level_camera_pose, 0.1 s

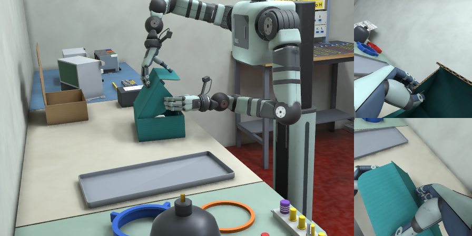R -84 333 1610, 46 89 -2, -78 39 -48, 81, tips 12 -14 102, 18 95 101, 3 94 103, -11 93 100. L -56 389 1496, -97 -4 23, 22 12 97, 15, tips 13 -23 104, 17 -52 106, 3 -50 105, -10 -50 101. Base. Camera 537, -2 29 96, 100 5 0
R479583653546589498422539452081t500500500i500500500m500500500r500500500 L486597624403496523522512597015t500500500i500500500m500500500r500500500 B500500500

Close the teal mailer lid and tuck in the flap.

R479583652i500498501m500499500r500499500 L486597624403495523522512597016t500499500i500498500m500498501r500498501
